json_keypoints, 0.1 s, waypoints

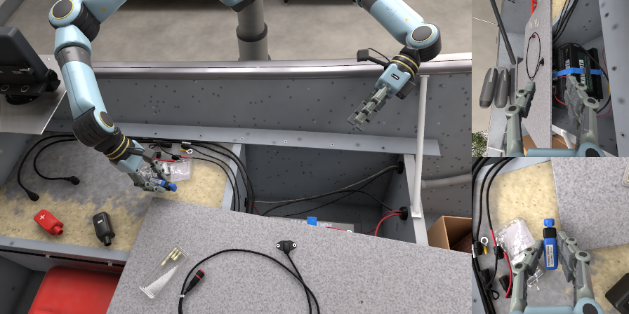R 414 -623 47, 33 24 -91, 55 -84 -2, 22. L 649 -171 150, 7 -89 -46, -31 42 -85, 49. Camera 928 -654 792, -50 26 -83, 59 80 -11
{"right": {"points": [374.3, -651.9, 156.3, 402.9, -605.5, 47.3, 425.7, -640.5, 46.4]}, "left": {"points": [639.6, -65.0, 205.4, 637.9, -156.9, 121.0, 659.2, -185.5, 179.5]}}

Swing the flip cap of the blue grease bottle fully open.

{"right": {"points": [374.4, -652.3, 161.0, 403.1, -605.9, 52.2, 425.4, -640.0, 51.2]}, "left": {"points": [640.0, -64.3, 204.2, 637.7, -156.5, 120.2, 659.0, -185.0, 178.7]}}
